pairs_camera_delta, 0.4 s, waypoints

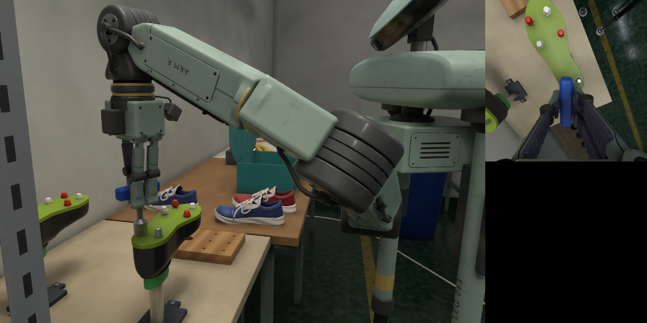R -166 51 600, 0 98 21, 75 14 -64, 16. Camera 420, 0 -98 -21

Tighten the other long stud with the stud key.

position x=+0 y=-5 z=-1 rotation rx=+0.0 ry=-3.1 rz=-0.5 grip=-16
